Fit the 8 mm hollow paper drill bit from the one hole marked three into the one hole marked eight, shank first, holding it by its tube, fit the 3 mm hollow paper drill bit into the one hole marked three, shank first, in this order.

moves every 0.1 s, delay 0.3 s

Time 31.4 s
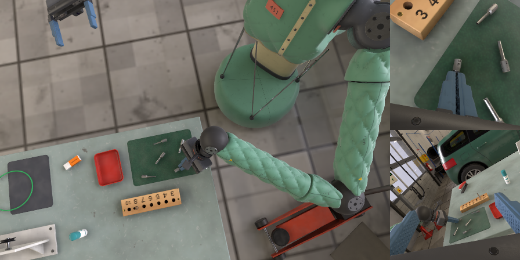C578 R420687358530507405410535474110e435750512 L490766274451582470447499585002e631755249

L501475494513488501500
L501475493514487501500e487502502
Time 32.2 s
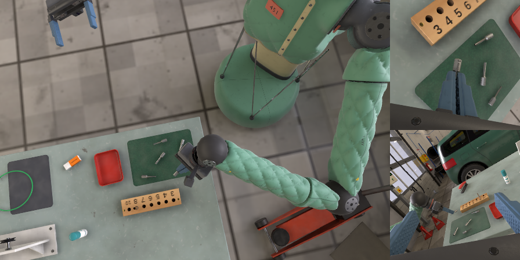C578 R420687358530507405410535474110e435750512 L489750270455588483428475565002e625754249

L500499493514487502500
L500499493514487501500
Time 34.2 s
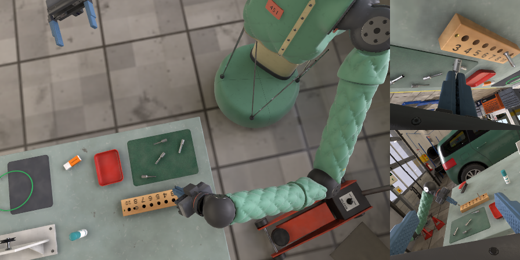C578 R420687358530507405410535474110e435750512 L486748253440575527427462443002e622775262

L499499492514487502500
L500502492513488502500
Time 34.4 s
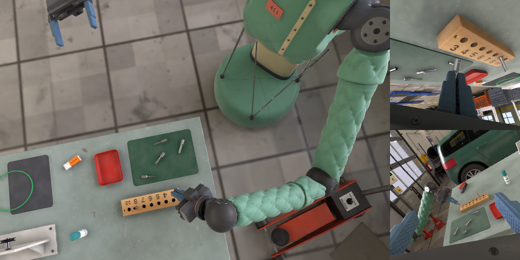C578 R420687358530507405410535474110e435750512 L485748251436572529433468433002e622778263

L500504493513488501500
L499507494513488501500
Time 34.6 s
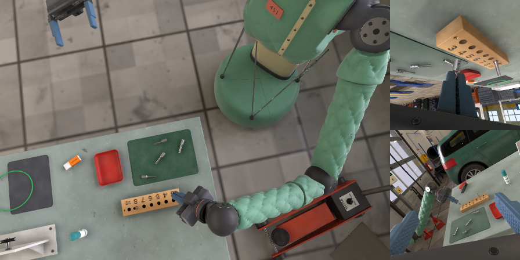C578 R420687358530507405410535474110e435750512 L485748250433568530440475424002e622780265

L499508495512489502500e496516514
L499508496510491502500e496515514
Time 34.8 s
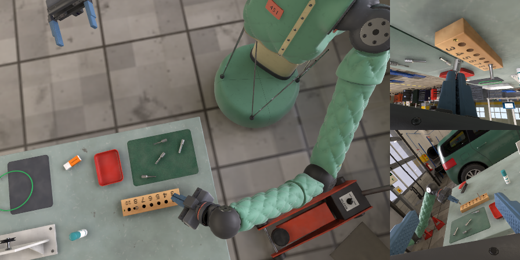C578 R420687358530507405410535474110e435750512 L485749248430564530448482417002e622782267

L500506497508493501500
L501503498505495501500
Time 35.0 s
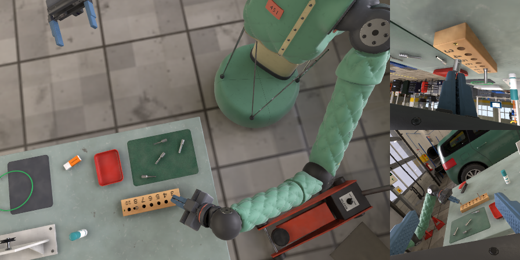C578 R420687358530507405410535474110e435750512 L484751247427561530455490411002e622785269

L501501499503497500500
hold
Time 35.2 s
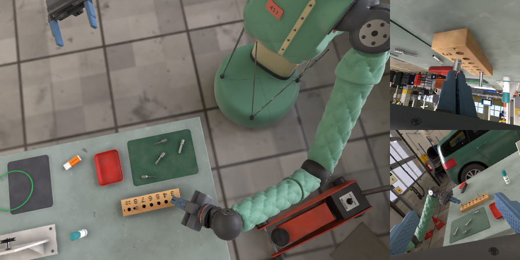C578 R420687358530507405410535474110e435750512 L484753246424558530461496408002e622789272

hold
L502499500
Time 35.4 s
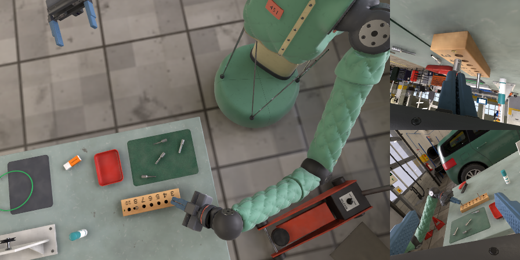C578 R420687358530507405410535474110e435750512 L484754245423557529464499407002e622790274

hold
hold
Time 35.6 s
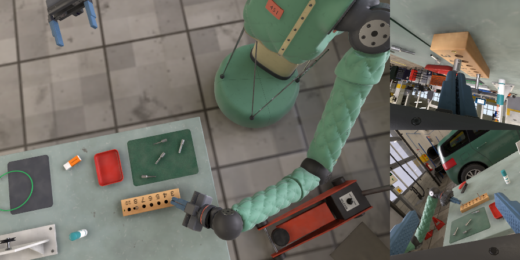C578 R420687358530507405410535474110e435750512 L483754245423557529464500407002e622790274

hold
L502499500
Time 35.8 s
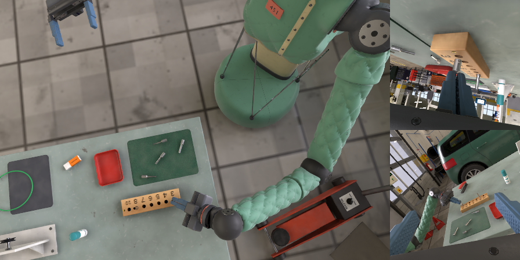C578 R420687358530507405410535474110e435750512 L484754245423557529464499407002e622790274

L502500500
L502501500
L502502500
L502504500
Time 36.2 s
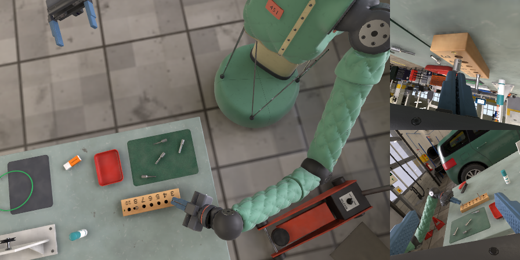C578 R420687358530507405410535474110e435750512 L484754245423557529464499407002e622790274

L502505500501500501500
L501506500
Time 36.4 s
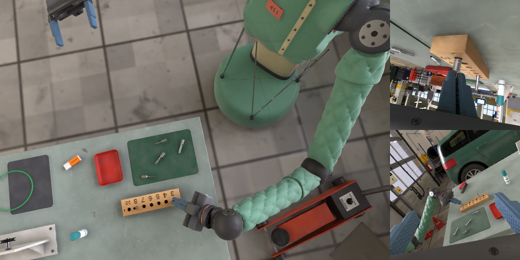C578 R420687358530507405410535474110e435750512 L484755245423557529464499407002e623791274

L501506500500500500500
L501505500
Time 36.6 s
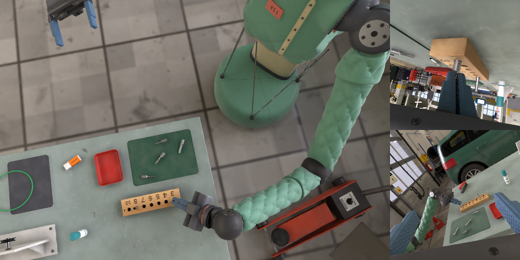C578 R420687358530507405410535474110e435750512 L484756245423557529464500407002e623791275

L502503500
L502501500
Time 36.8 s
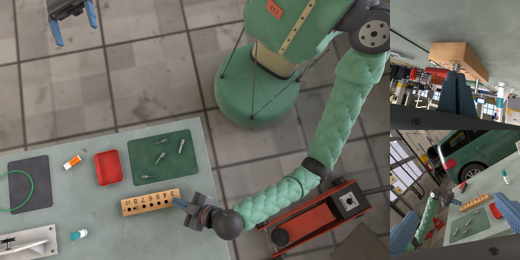C578 R420687358530507405410535474110e435750512 L484757245423556530464500407002e623792275

hold
hold
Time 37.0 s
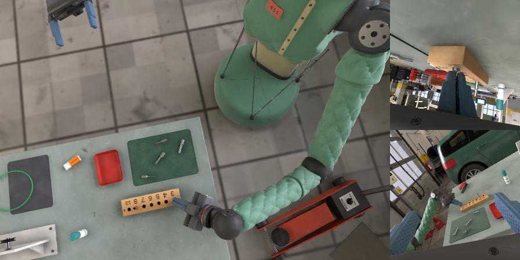C578 R420687358530507405410535474110e435750512 L484759245423557529464500407002e624792276

L501501500500500500518
hold
hold
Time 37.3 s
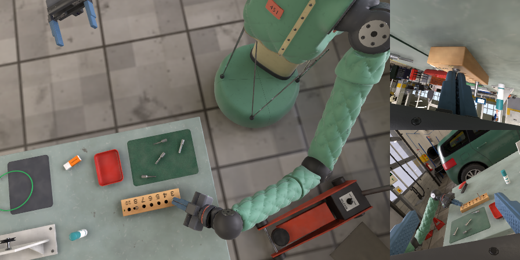C578 R420687358530507405410535474110e435750512 L484759245423556529464500407002e624793276

hold
hold
L502497501
